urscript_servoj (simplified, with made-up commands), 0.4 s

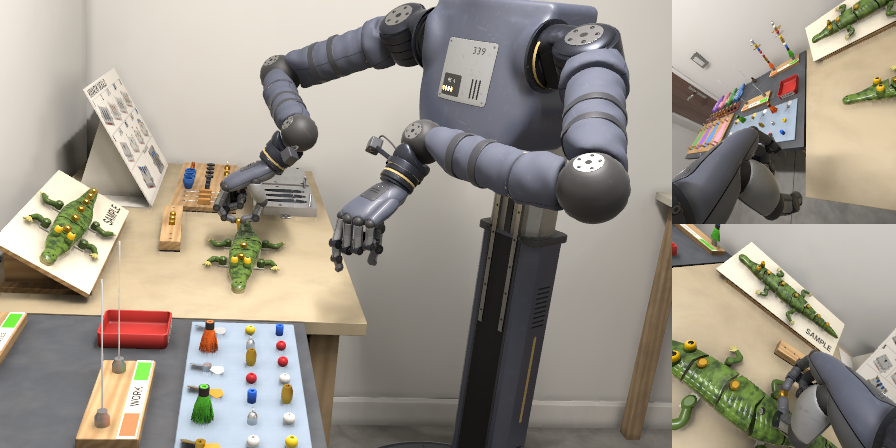R joints 47 60 -83 126 15 -87 105, 432 -270 55, 3 -2 -100, 85 -52 4, 2, tips 18 34 106, 18 57 108, 6 45 63, -10 43 56, -22 42 51. L joints 57 40 -87 130 22 -91 88, 420 100 103, 0 0 -100, -100 0 0, 34, tips 15 -13 124, 15 -80 125, 6 -43 74, -10 -41 66, -21 -39 60. Torso joints 793. Base. Camera 1177 1019 527, -58 -76 -29, -80 59 9
right: servoj([0.8134, 1.0427, -1.4504, 2.2041, 0.2697, -1.5257, 1.8378])
right: rq_move(249)
right: set_thumb([0.018, 0.034, 0.106])
right: set_index([0.018, 0.057, 0.108])
right: set_middle([0.006, 0.045, 0.063])
right: set_ring([-0.010, 0.043, 0.056])
right: set_little([-0.022, 0.042, 0.051])
left: servoj([0.9912, 0.7067, -1.5212, 2.2726, 0.3792, -1.5813, 1.5352])
left: rq_move(165)
left: set_thumb([0.015, -0.013, 0.124])
left: set_index([0.015, -0.080, 0.125])
left: set_middle([0.006, -0.043, 0.074])
left: set_ring([-0.010, -0.041, 0.066])
left: set_little([-0.021, -0.039, 0.060])
set_torso([0.793])
set_base([0.000, 0.000, 0.0000])

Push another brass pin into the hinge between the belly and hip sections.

right: servoj([0.7958, 1.0070, -1.4558, 2.2219, 0.2500, -1.5829, 1.8682])
right: rq_move(255)
right: set_thumb([0.018, 0.039, 0.104])
right: set_index([0.020, 0.050, 0.104])
right: set_middle([0.006, 0.044, 0.064])
right: set_ring([-0.010, 0.042, 0.056])
right: set_little([-0.021, 0.042, 0.051])
left: set_thumb([0.015, -0.012, 0.124])
left: set_middle([0.006, -0.044, 0.073])
left: set_little([-0.022, -0.039, 0.059])
set_base([0.000, 0.000, -0.0001])
